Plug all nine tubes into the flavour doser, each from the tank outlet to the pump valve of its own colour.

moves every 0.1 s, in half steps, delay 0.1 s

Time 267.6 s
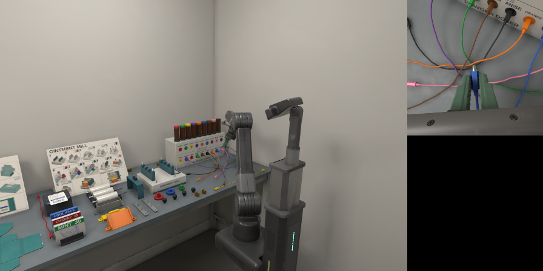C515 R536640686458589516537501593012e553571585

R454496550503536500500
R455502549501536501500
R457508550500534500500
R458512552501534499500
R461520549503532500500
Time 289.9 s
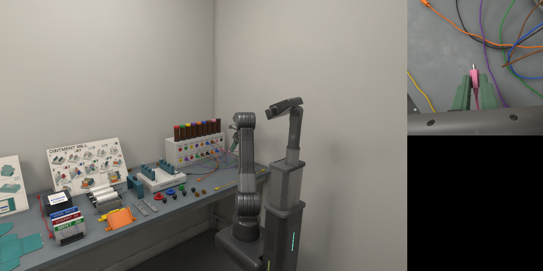C515 R550644671455589496494501600012e558571583

R520490572501538499500
R506490575500538500500
R493488576500538500500
R482486576501538499500
R472486572503538500500
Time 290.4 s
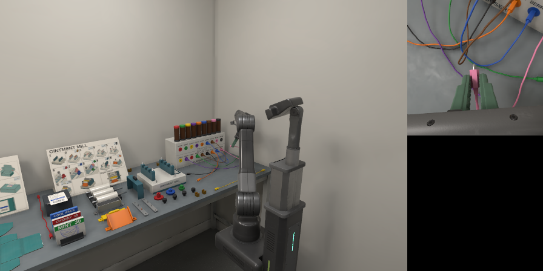C515 R554641693457589512530501595012e560576593

R466488569503538500500
R465492567500538500500
R462496567500538500500
R462504567503538500500
R462510565503538500500
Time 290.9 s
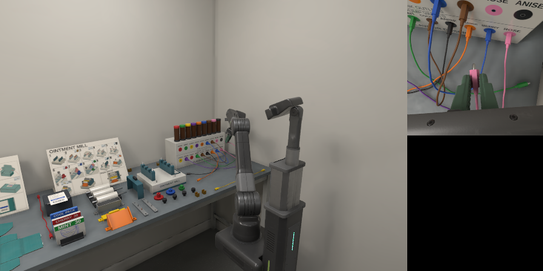C515 R544640713465589527562501578012e554583603

R461520557500534500500
R462524550500526500500
R478516529501514501500
hold
R501496496
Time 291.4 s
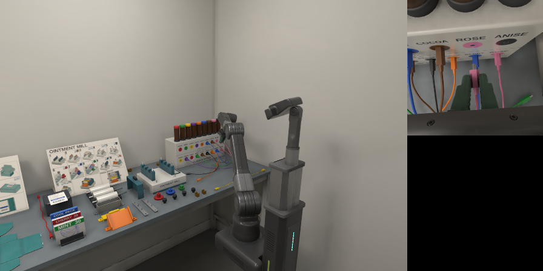C515 R536645726472589535579501561012e548591612

hold
hold
hold
R489498511501500499500
R477498525
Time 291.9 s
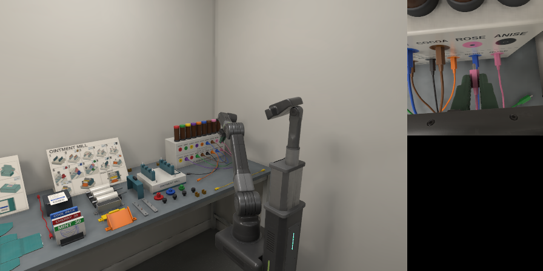C515 R536644726472589535579501562012e548591612

R476500527
R481498521501500499500
R483496520
R480496520
R476498527
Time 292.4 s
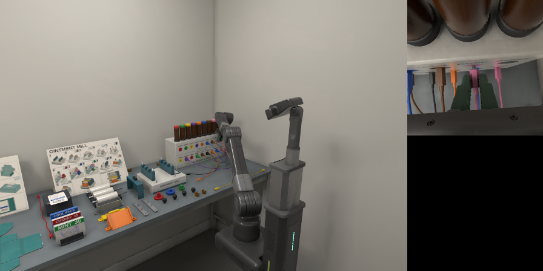C515 R531644732473590535579500562012e544599619

R473500532
R474500531
R480502522
R491502508
R500500497506500503500
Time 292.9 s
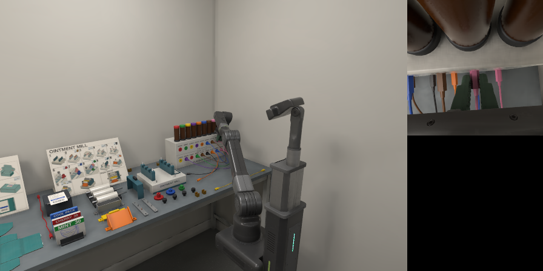C515 R530644734474591533579500562012e543606623

R500500494
hold
hold
R490500504501500501500
R486500511503500503500
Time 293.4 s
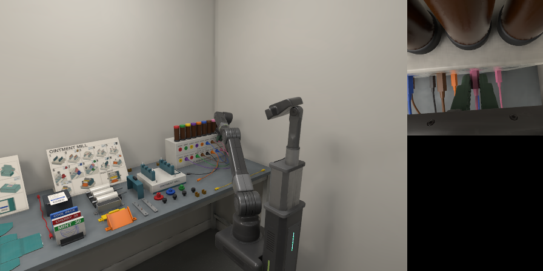C515 R530644734474590535579499561012e544601620

R481500518
R478500524
R478500524
hold
hold
